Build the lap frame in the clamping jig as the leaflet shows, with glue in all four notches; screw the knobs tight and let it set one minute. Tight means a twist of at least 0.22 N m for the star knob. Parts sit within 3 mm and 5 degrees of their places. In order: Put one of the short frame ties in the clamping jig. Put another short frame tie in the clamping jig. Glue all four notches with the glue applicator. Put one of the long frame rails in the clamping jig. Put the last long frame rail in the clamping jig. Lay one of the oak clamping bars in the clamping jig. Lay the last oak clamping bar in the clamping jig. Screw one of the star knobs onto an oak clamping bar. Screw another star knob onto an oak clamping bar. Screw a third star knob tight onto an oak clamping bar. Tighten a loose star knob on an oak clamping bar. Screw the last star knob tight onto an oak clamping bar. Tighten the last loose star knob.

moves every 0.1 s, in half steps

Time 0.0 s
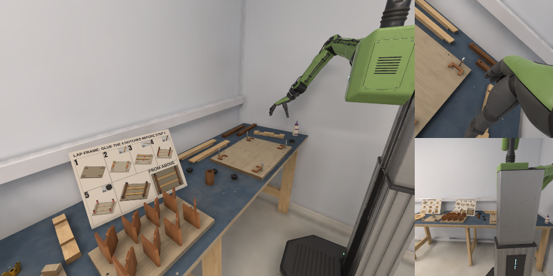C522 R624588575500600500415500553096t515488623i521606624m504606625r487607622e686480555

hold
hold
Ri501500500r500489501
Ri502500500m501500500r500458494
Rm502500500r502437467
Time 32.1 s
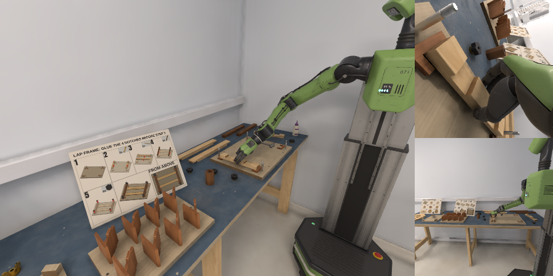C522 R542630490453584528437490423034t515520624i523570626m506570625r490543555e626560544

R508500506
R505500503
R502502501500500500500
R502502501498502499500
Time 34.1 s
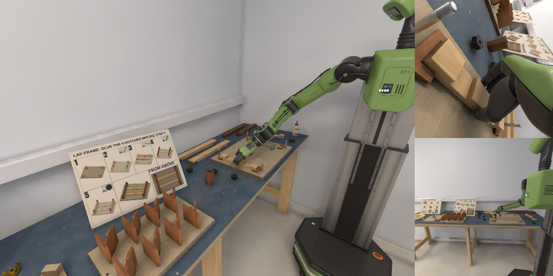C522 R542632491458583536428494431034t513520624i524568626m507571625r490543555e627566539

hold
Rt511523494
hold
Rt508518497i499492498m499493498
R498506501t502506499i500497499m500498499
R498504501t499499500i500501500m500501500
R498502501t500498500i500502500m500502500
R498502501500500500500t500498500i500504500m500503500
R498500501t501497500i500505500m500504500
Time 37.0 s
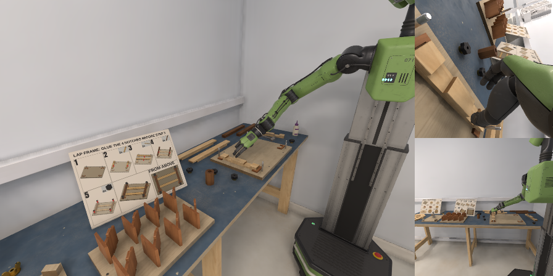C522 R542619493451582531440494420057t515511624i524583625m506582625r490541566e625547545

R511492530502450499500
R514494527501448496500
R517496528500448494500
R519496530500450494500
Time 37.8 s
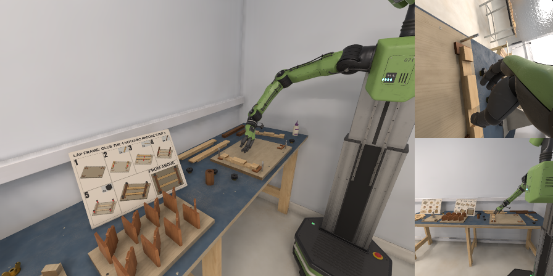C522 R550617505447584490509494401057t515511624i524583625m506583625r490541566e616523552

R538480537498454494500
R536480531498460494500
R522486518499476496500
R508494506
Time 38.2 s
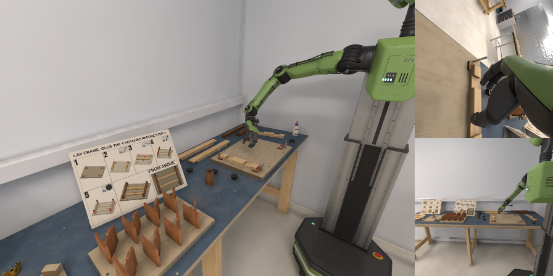C522 R557613510454586475536492407057t515511624i524583625m506583625r490541566e613518551

hold
R501500498500500500500
hold
B499500493
B499500482
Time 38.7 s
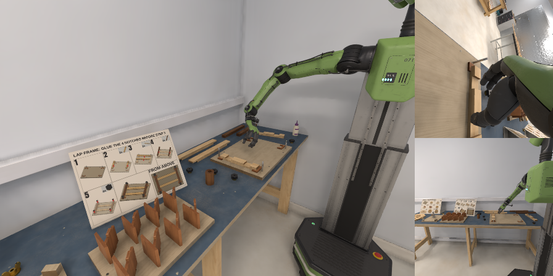C522 R557613511455586475536492407057t515511624i524583625m506583625r490541566e613518552

R501500504 B500500467
B501500454
B500500444
B500500436
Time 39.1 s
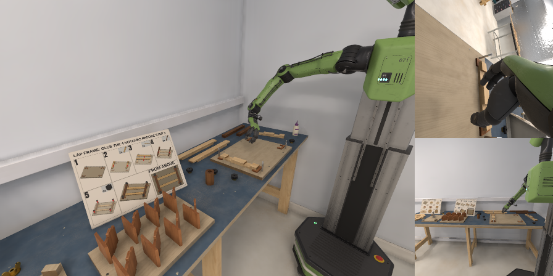C522 R563613530452586481524492403057t515511624i524583625m506583625r490541566e624518563

R503500501 B500500428
B500500424
B500500422
B500500424
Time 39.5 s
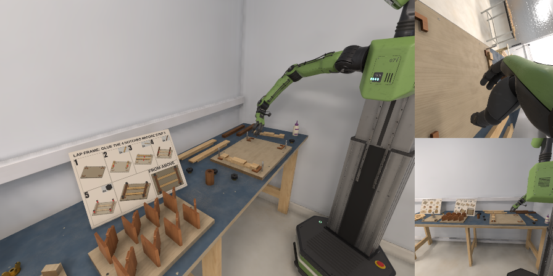C522 R578613557449586491505492400057t515511624i524583625m506583625r490541566e646518579

B500500426
B500500432
B500500440
B500500450
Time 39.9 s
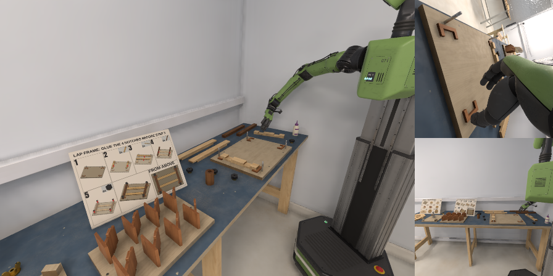C522 R601613585448586502482492402057t515511624i524583625m506583625r490541566e670518590

B500500462
R497498497 B500500475
B500500488
hold
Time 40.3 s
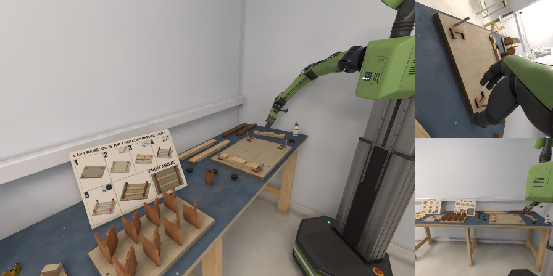C522 R610613593449586507474492404057t515511624i524583625m506583625r490541566e679518593

R498500496
hold
hold
hold
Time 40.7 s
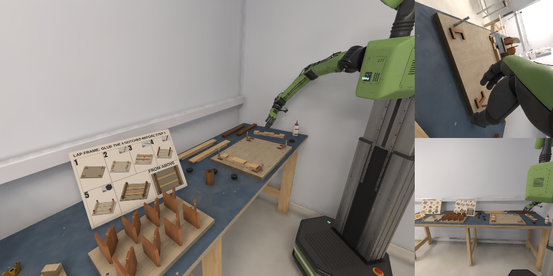C522 R610613593449586507474492404057t515511624i524583625m506583625r490541566e679518593

R508508516503506500500
R518516533504510498500
R528522549506516499500
R534526558508520499500
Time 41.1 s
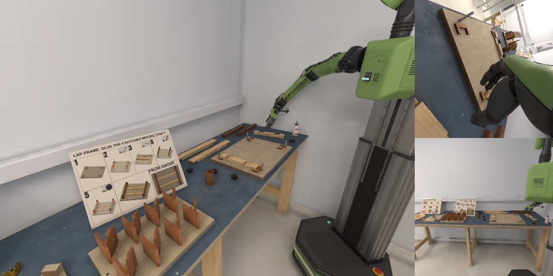C522 R612615597450586511470494405057t515511624i524583625m506583625r490541566e682520592

R536528555508520499500
R533526545506518499500
R525522534504516501500
R519518524504514501500
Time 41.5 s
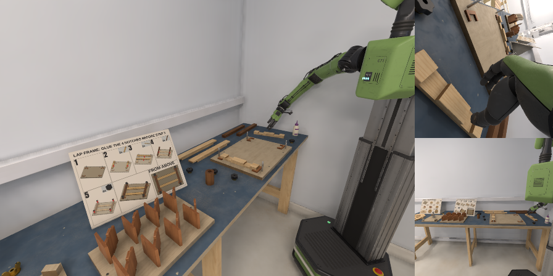C522 R621621609453585523455499411057t515511624i524583625m506583625r490541566e687525591

R510512513
hold
R500500500
hold
R500500500
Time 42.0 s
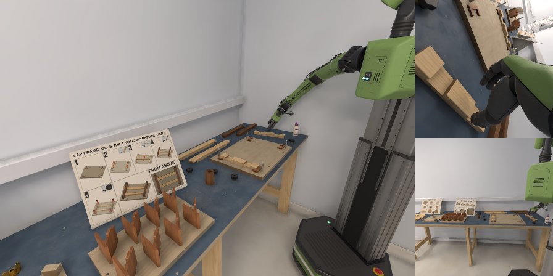C522 R622623611453585525452500412057t515511624i524583625m506583625r490541566e688526591

R500510500e500510500
R500526500e500526500
R500544500e501542498
R500550500e503548500
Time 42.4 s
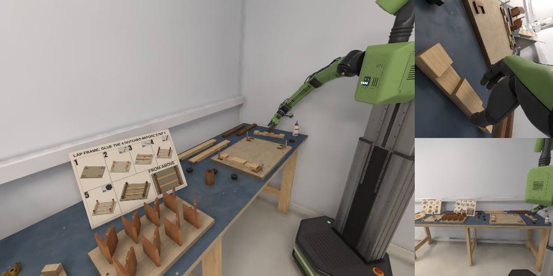C522 R622629611453585526452500412057t515511624i524583625m506583625r490541566e688531590

R498548499e501548498
R498538499e497540500
R500522500e497524500
hold
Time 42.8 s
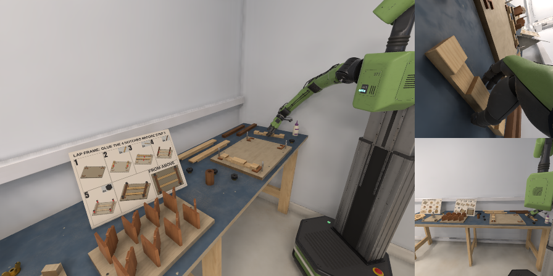C522 R622636611453585525452500412057t515511624i524583625m506583625r490541566e688539591

R500500500
hold
hold
Rt500505500i500495500m500495500
hold
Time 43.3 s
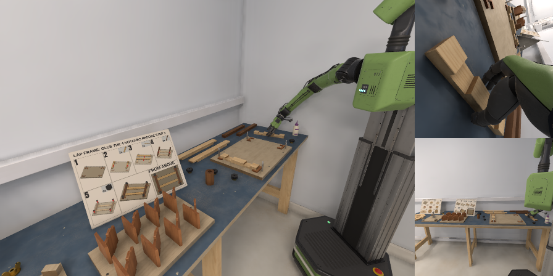C522 R622636611453585525452500412055t515511624i524582625m506581625r490541566e688539591

Rt500505500i500495500m500495500
Rt500504500i500495500m500495500
Rt500504500i500495500m500495500
Rt500504500i500495500m500495500
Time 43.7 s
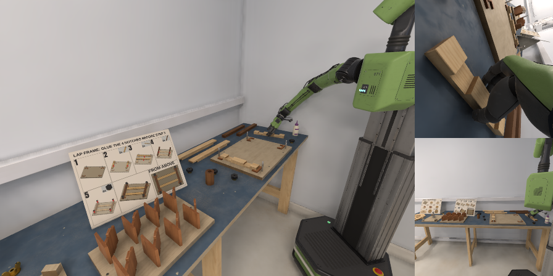C522 R622636611453585525452500412042t515517624i524576625m506574625r490541566e688539591

Rt500504500i500496500m500495500
Rt500504500i500496500m500495500
Rt500499500i500496500m500500499
Ri500498500m500501500
Rt501510498i500497499m500495498r500500499
Rt501519497i500494499m500491498r500500497
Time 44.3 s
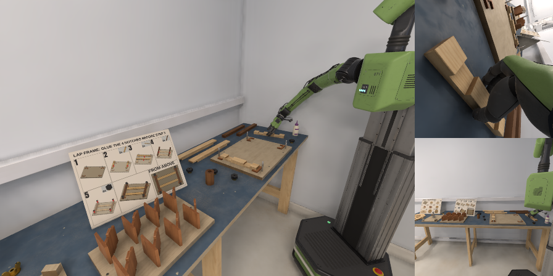C522 R622636611453585525452500412036t515520624i524571625m506571625r490541566e688539590

Rt501514497i500496499m500493498
Rt501514497i499494499m500492498r500500497
Rt501516496i499492498m499491497r500500497
hold
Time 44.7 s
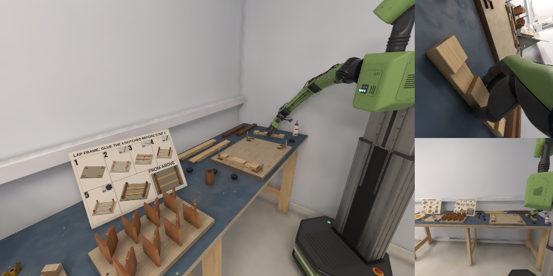C522 R622636611453585525452500412035t515521624i523571625m506571625r490541561e688539590

Rr500500497
R500498500
R500490500r500501497e500490500
R500476500e500476500
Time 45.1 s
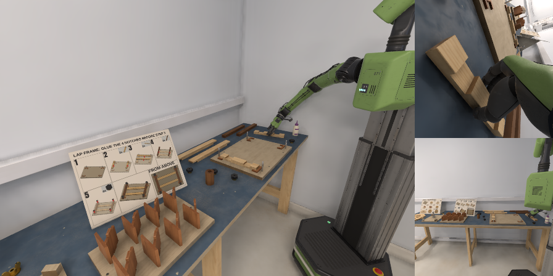C522 R622635611453585525452500412035t515521624i523571625m506571625r490541559e688539591

R501470498e500470500
R501476498r500501498e500478500
R501490498t501520495i499491498m500490497
Rt501521495m500489497r500501499
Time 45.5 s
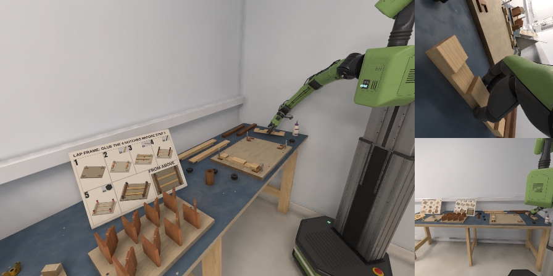C522 R622631611453585525452500412035t515521624i523571625m506571625r490542556e688534591

hold
Ri499490498
hold
R494490498500496500500
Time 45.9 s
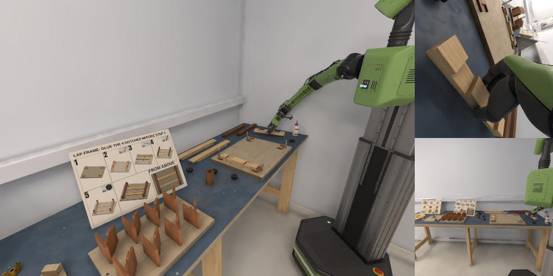C522 R622631611453585525453500412035t515521624i523571625m506571625r490543556e688534591

R482472494497488500500
R466454485493480500500
R450440470492474501500
R437442450489472504500
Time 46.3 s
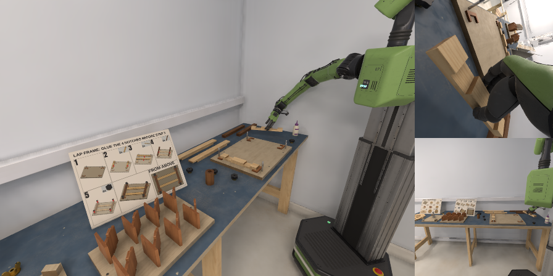C522 R613621606450585513467495406035t515521624i523571625m506571625r490543556e682528592

R435454426490476510500
R440466410490480513500
R450468400489480512500
R460474394490482507500
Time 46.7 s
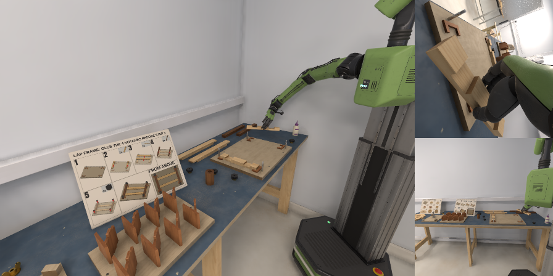C522 R601614587442582499483486403035t515521624i523571625m506571625r490543556e676525593

R465486391492494501500
R472502401494508498500
R482516421500520497500
R491524438504528495500
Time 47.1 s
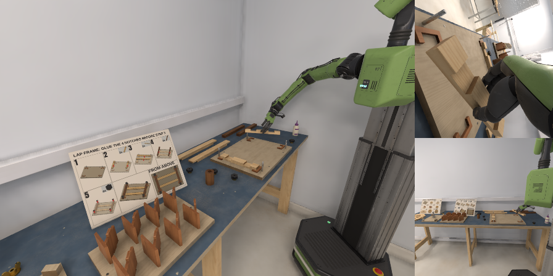C522 R596615568444583502475485405035t515521624i523571625m506571625r490543556e676525593

R497524450505532496500
R501522458507534498500
R507520465508536496500
R511520476508538496500
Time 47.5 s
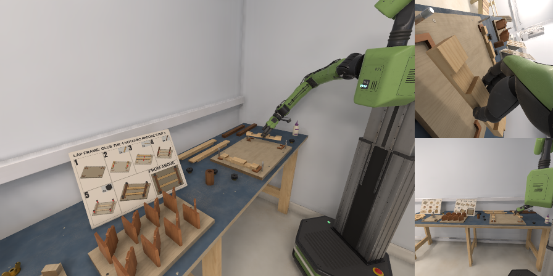C522 R596619561448583518454490412035t515521624i523571625m506571625r490543556e682532591

R513524490505536496500
R513522500504530498500
R506512502
R502504501500504500500t500521495
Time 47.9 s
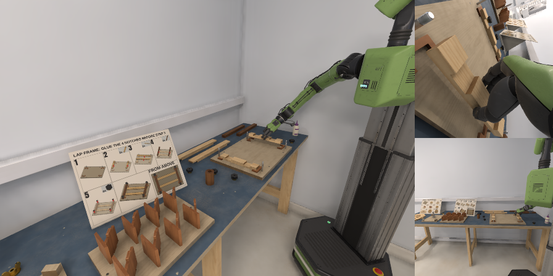C522 R599623560454583530436493423035t515521624i523571625m506571625r490543556e688540588

hold
hold
hold
hold
R501506498e499506502
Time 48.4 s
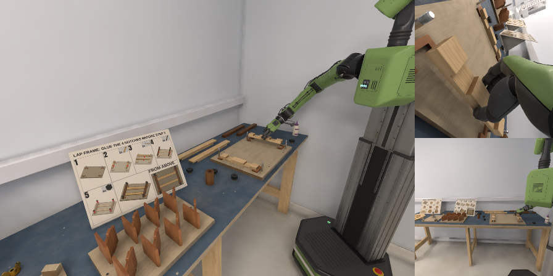C522 R599623560454584530436493423035t514521624i523571625m506571625r490543556e689540588

R501518498e499516502
R498522499e497522500
R498516499e497516500
hold
